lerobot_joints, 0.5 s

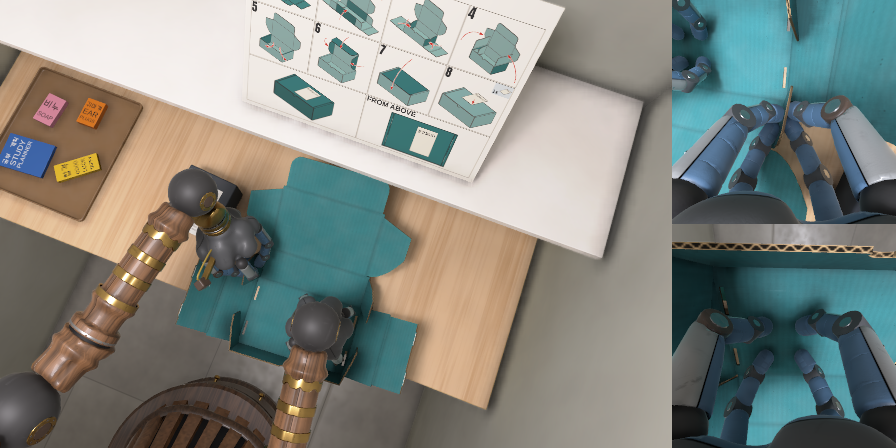R joints 41 7 -48 92 5 -96 -43, 577 -221 21, 1 0 -100, 64 77 0, 44, tips 0 -32 179, 32 0 179, 1 32 179, -32 -1 179. L joints -26 28 16 65 12 -101 -24, 645 -28 70, -23 -29 -93, -78 62 0, 18, tips 0 17 178, 11 -1 179, 1 -20 178, -10 0 179. Torso joints 564. Base. Camera 573 -262 1134, 21 8 -97, 35 -94 0
{"right_j1.pos": 41.2, "right_j2.pos": 6.8, "right_j3.pos": -48.2, "right_j4.pos": 91.7, "right_j5.pos": 5.1, "right_j6.pos": -95.7, "right_j7.pos": -42.7, "right_grip.pos": 23, "right_thumb_x.pos": 0.0, "right_thumb_y.pos": -32.2, "right_thumb_z.pos": 178.7, "right_index_x.pos": 32.0, "right_index_y.pos": -0.2, "right_index_z.pos": 178.8, "right_middle_x.pos": 1.5, "right_middle_y.pos": 31.6, "right_middle_z.pos": 179.0, "right_ring_x.pos": -32.3, "right_ring_y.pos": -0.6, "right_ring_z.pos": 179.1, "left_j1.pos": -26.4, "left_j2.pos": 27.7, "left_j3.pos": 16.1, "left_j4.pos": 64.8, "left_j5.pos": 12.1, "left_j6.pos": -100.8, "left_j7.pos": -24.4, "left_grip.pos": 9, "left_thumb_x.pos": 0.0, "left_thumb_y.pos": 17.4, "left_thumb_z.pos": 178.2, "left_index_x.pos": 11.3, "left_index_y.pos": -0.9, "left_index_z.pos": 179.2, "left_middle_x.pos": 0.7, "left_middle_y.pos": -19.7, "left_middle_z.pos": 177.5, "left_ring_x.pos": -10.2, "left_ring_y.pos": -0.1, "left_ring_z.pos": 179.2, "t1.pos": 564.4, "forward.pos": 0.0, "left.pos": 0.0, "turn_left.pos": 0.0}

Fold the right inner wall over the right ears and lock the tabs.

{"right_j1.pos": 41.1, "right_j2.pos": 6.9, "right_j3.pos": -48.3, "right_j4.pos": 90.0, "right_j5.pos": 5.1, "right_j6.pos": -94.7, "right_j7.pos": -42.7, "right_grip.pos": 25, "right_thumb_x.pos": 0.0, "right_thumb_y.pos": -34.6, "right_thumb_z.pos": 180.2, "right_index_x.pos": 34.2, "right_index_y.pos": -1.8, "right_index_z.pos": 180.7, "right_middle_x.pos": -2.7, "right_middle_y.pos": 34.0, "right_middle_z.pos": 179.8, "right_ring_x.pos": -33.5, "right_ring_y.pos": 0.8, "right_ring_z.pos": 179.9, "left_j1.pos": -33.0, "left_j2.pos": 17.5, "left_j3.pos": 9.9, "left_j4.pos": 82.2, "left_j5.pos": 1.5, "left_j6.pos": -95.2, "left_j7.pos": -17.2, "left_grip.pos": 0, "left_thumb_x.pos": 0.0, "left_thumb_y.pos": 6.4, "left_thumb_z.pos": 172.2, "left_index_x.pos": -7.7, "left_index_y.pos": 1.5, "left_index_z.pos": 167.3, "left_middle_x.pos": -0.6, "left_middle_y.pos": -6.0, "left_middle_z.pos": 170.5, "left_ring_x.pos": 7.8, "left_ring_y.pos": -0.1, "left_ring_z.pos": 167.2, "t1.pos": 563.4, "forward.pos": -0.1, "left.pos": 0.0, "turn_left.pos": 0.0}
